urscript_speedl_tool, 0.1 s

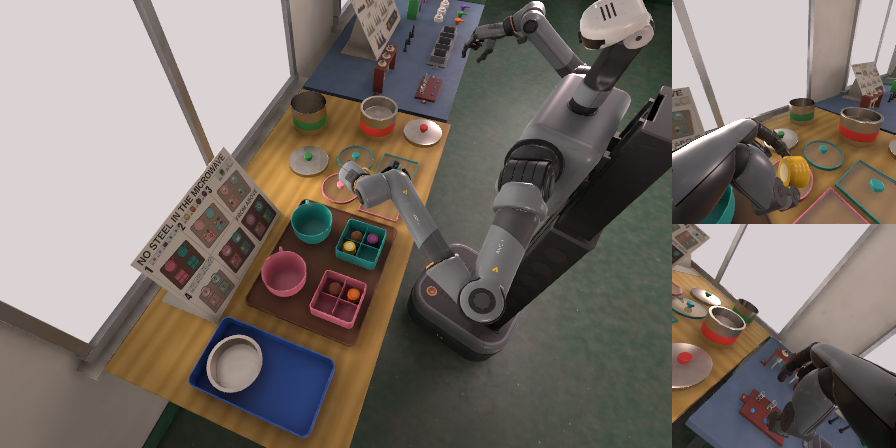R 507 790 1290, -23 97 8, -92 -25 30, 26, tips 17 17 123, 26 76 125, 6 43 74, -13 41 66. L 68 842 739, 29 82 49, 77 11 -63, 22, tips 16 -19 123, 26 -71 125, 6 -44 64, -14 -42 56. Base. Camera 1026, -1 83 56, 100 1 0

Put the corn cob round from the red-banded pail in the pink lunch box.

speedl(in_tool([0.000, 0.000, 0.000, 0.00, 0.00, 0.00]), a=5) # right
rq_move(186) # right
set_thumb([0.000, 0.000, 0.000]) # right
set_index([0.000, 0.000, 0.000]) # right
set_middle([0.000, 0.000, 0.000]) # right
set_ring([0.000, 0.000, 0.000]) # right
speedl(in_tool([-0.189, 0.100, -0.120, -0.02, -0.61, 0.22]), a=5) # left
rq_move(235) # left
set_thumb([0.000, 0.000, 0.000]) # left
set_index([0.000, 0.000, 0.000]) # left
set_middle([0.000, 0.000, 0.000]) # left
set_ring([0.000, 0.000, 0.000]) # left
set_base([0.000, 0.000, 0.00])
